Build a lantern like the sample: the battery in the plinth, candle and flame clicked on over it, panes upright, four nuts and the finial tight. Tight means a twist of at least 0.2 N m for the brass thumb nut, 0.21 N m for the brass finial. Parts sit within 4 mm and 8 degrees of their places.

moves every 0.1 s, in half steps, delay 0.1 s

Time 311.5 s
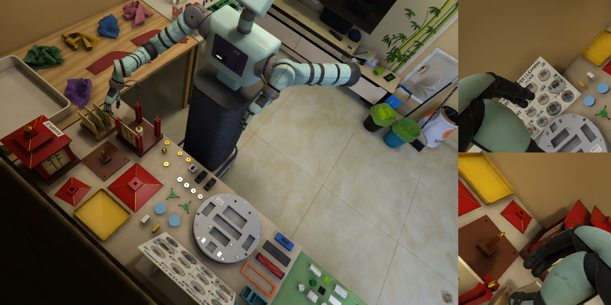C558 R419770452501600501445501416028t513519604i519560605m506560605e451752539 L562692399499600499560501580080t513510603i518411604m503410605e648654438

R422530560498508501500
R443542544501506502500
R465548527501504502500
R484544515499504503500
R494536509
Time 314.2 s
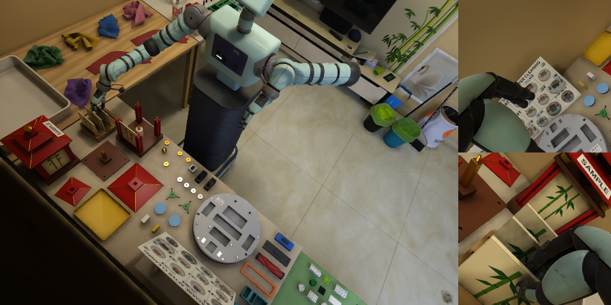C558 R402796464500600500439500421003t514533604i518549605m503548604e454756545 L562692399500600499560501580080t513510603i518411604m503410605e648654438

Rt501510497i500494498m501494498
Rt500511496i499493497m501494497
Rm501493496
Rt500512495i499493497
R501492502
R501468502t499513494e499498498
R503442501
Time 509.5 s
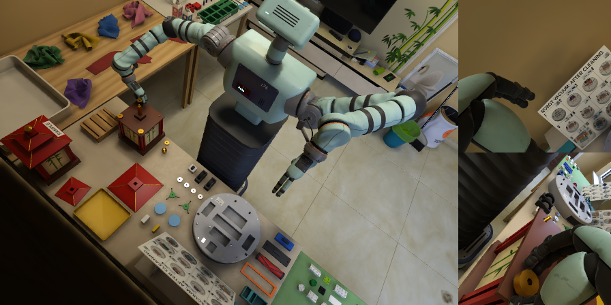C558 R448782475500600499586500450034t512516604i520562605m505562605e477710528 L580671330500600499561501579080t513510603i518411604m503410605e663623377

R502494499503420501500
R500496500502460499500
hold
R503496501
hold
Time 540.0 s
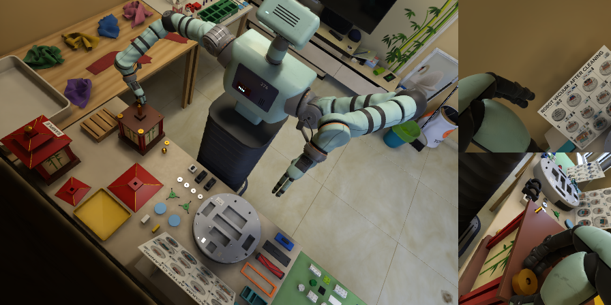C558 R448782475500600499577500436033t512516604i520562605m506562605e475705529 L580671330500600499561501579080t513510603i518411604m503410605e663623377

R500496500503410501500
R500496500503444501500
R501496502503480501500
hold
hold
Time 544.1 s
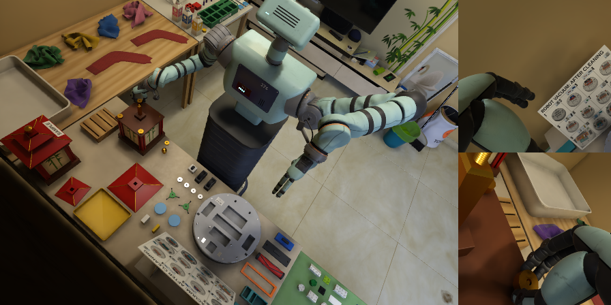C558 R448782475499600499400499508017t513523604i520553605m505554604e525742526 L580671330500600499561501579080t513510603i518411604m503410605e663623378

R501498502502498499500t500505499i499498499m500498499
R498498501502494499500t500499500i499500500m500500499
R498498501500492500500i500501500m500501500
R501498502500490500500t500498500i500502500m500502500
R501498502500462500500t500498500i500502500m500503501
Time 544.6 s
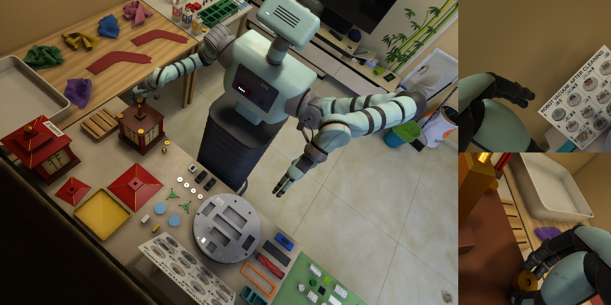C558 R448782475499600500400499502021t513521604i520554605m505556604e524740528 L580671330500600499561501579080t513510603i518411604m503410605e663623377

R500498500500424500500t500496500i500505500m500505500
R500498500500406500500t500495500i500506500m500505500
R501498502499402498500t500497500i500505500m500504500
R502498499499402498500i500503500
R502498496498406497500
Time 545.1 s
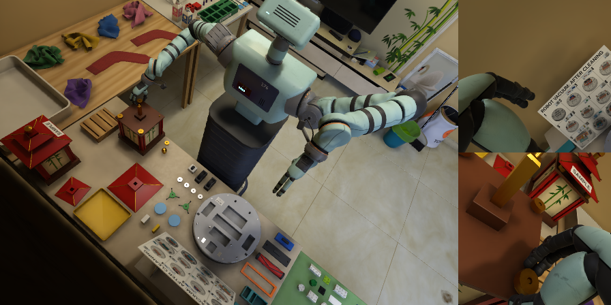C558 R449782475500600501425500433032t513517604i520561605m505561605e509717545 L580671330500600499561501579080t513510603i518411604m503410605e663623377

R499496498497430499500i500501500
R498498494497458499500
R503498493499472498500
R496494505501480502500
R495492510501480502500
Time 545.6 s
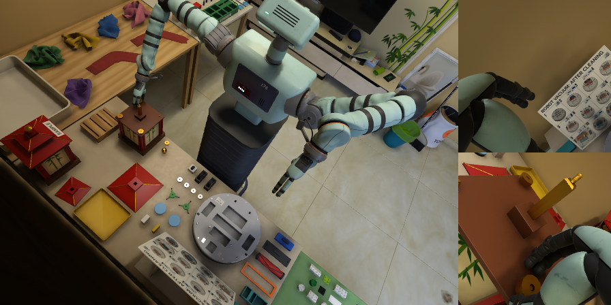C558 R448783474499600499469499405033t513516604i520562605m505562605e471677531 L580671330500600499561501579080t513510603i518411604m503410605e663623378

R500494504502478499500
R502496503502478499500
R504496502502478499500
R503496501500474500500
R502498499500454500500
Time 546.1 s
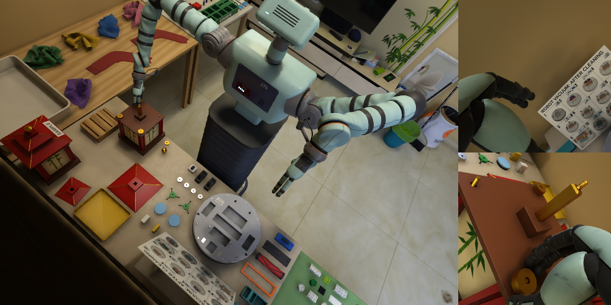C558 R448782475499600499491499400033t513516604i520562605m505562605e467673524 L580671330500600499561501579080t513510603i518411604m503410605e663623378

R503498498500432500500
R504498500502418499500
R503498501502410499500
R501498502503404501500
R503498501501402502500
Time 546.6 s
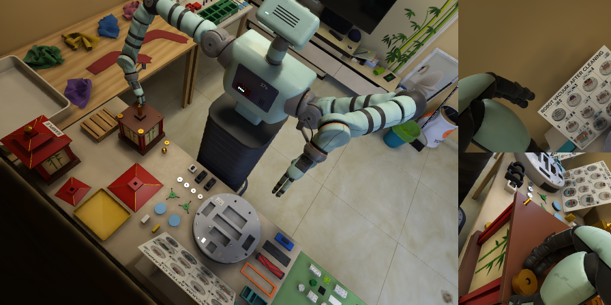C558 R448782475500600500564500423033t513516604i520562605m505562605e461678517 L580671330500600499561501579080t513510603i518411604m503410605e663623378

R502498499500402500500
R501496497502402499500
R502496496502424499500
R502498496500464500500
hold
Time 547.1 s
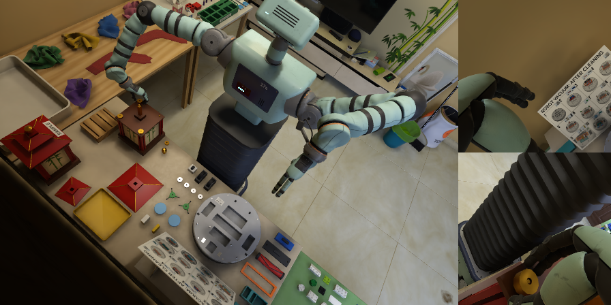C558 R448782475500600500599500483033t513516604i520562605m505562605e457683508 L580671330500600499561501579080t513510603i518411604m503410605e663623378

hold
hold
hold
hold
R503496498
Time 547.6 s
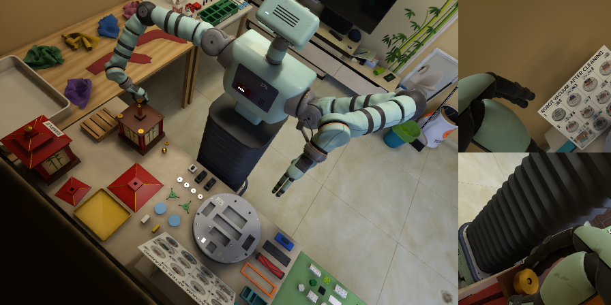C558 R448782475500600500599500484033t513516604i520562605m505562605e457683508 L580671330500600499561501579080t513510603i518411604m503410605e663623378

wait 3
R503498501
hold
Re506514513
Re509518518
Rt500505500i500496500m500496500e509514513
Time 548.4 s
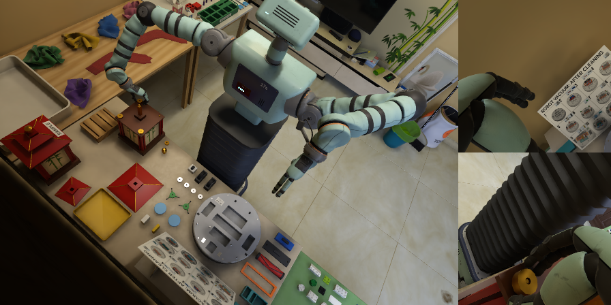C558 R448782475500600500599500483033t513516604i520562605m505562605e458685510 L580671330500600499561501579080t513510603i518411604m503410605e663623378

hold
R500498500t500505500i500495500m500496500
Rt500504500i500495500m500496500
Rt500504500i500495500m500496500
Rt500502500i500495500m500496500
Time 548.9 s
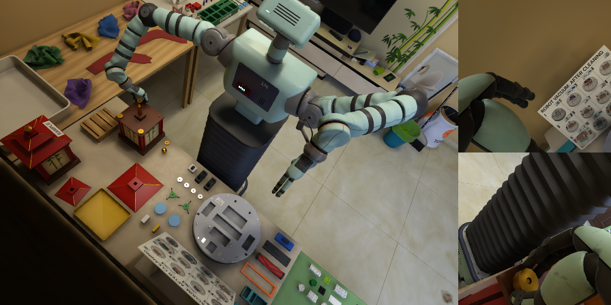C558 R448782475500600500599500483022t513522605i520556605m505556605e459686511 L580671330500600499561501579080t513510603i518411604m503410605e663622377

Rt500499500i500501500m500498500
Rt500505498i500498499
Rt500511497i499495498m500497498
Rt501513497i499494498m500496498
Rt500509498i499495499m500497499
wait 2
Rm500496499
R503496498500522500500
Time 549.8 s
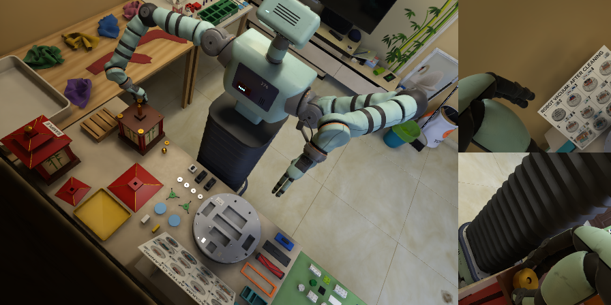C558 R448782475500600500599500484019t513524604i520555605m505555605e459686511 L580671330500600499561501579080t513510603i518411604m503410605e663622377

R503496498500562500500
R503498501500590500500
R502498499500598500500t501511497
R502496499498600501500t501512497i499495498m500496498
R502496499498600501500t502513496i499494498
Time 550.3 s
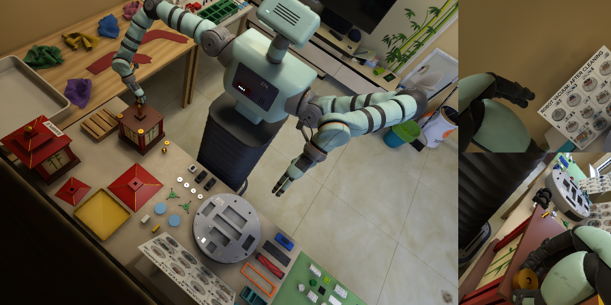C558 R448782475500600500557500418018t513523604i520554605m505554605e464680521 L580671330500600499561501579080t513510603i518411604m503410605e663622377

R501496497498600501500
R500496496498600501500
R501498494498594501500
R504498495499588498500
R505498497499586498500
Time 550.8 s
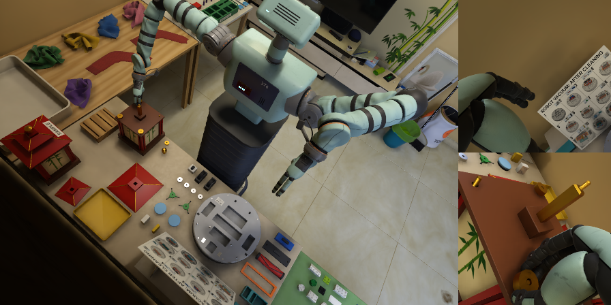C558 R448783475500600500470500405018t512522604i520552604m505553604e473679533 L580671330500600499561501579080t513510603i518411604m503410605e663622377

R502498499500590500500
R499496503501596502500
R501496502501598502500
R500496500499600503500t502512497i499494498m500495498
R499498498499600503500e587646454
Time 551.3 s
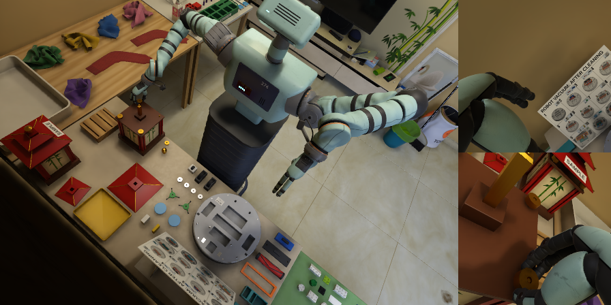C558 R448782475501600499406501465018t513524604i521554605m505555605e504714545 L580671330500600499561501579080t513510603i518411604m503410605e663622377

R501498497501590502500
R501496497503554501500t500511497i498492498m500494498
hold
R500498500501502502500
Rt501506499i498494499m500496499
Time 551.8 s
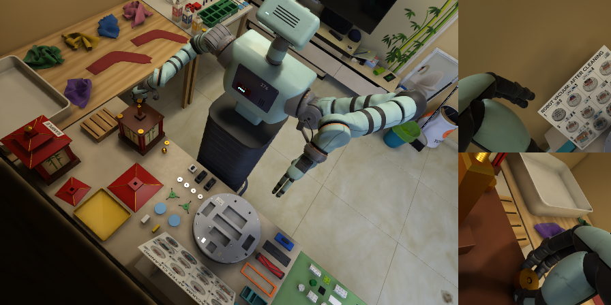C558 R448782475500600500400500508017t511524604i521554605m505555604e513731536 L580671330500600499561501579080t513510603i518411604m503410605e663623378

hold
Rt501505499i499496499m500497499
R500498500500496500500t500502499i500499499m500499499
R500498500500494500500t500500499i500500499m500500499
R500496500500492500500t500499500i500501500m500501500
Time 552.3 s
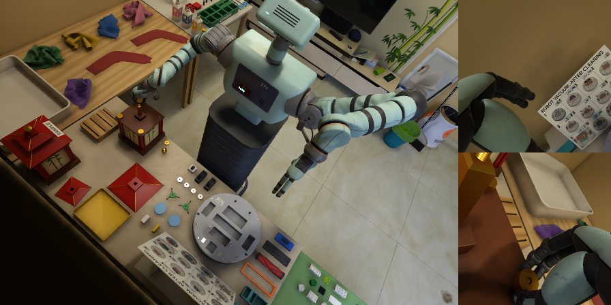C558 R448782475500600500400500506019t511523604i521554605m505555604e513731536 L580671330500600499561501579080t513510603i518411604m503410605e663623377

R500496500500484500500t500499500i500502500m500502500
R500496500500452500500t500498500i500503500m500503500e468434542
R500498500500420500500t500495500i500506500m500505500
R500498500500408500500t501494500e426374545
R500498500498406501500t501496500
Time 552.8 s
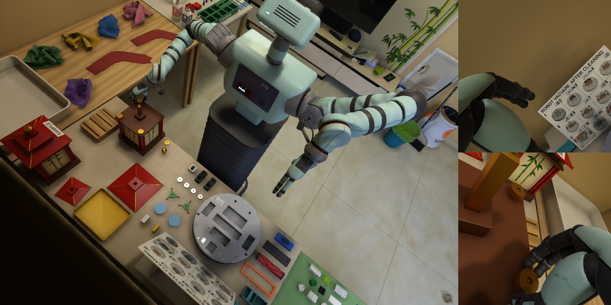C558 R448782475500600501411500454030t512518604i521561605m505561604e501710546 L580671330500600499561501579080t513510603i518411604m503410605e663623377

R501498497497404499500
R502498496499406498500i499501500
R501498497499414498500
R497496499500424500500e401410409
R495494503500424500500m501501501e436448427
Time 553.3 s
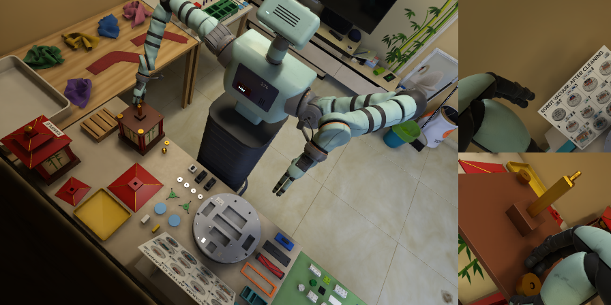C558 R448783474499600499475499403033t512516604i520562605m505561605e472678532 L580671330500600499561501579080t513510603i518411604m503410605e663623378

R499494506502416499500 Le500500500
R502496506502410499500
R502494506502408499500
R503500505503406498500
R501498502504404500500
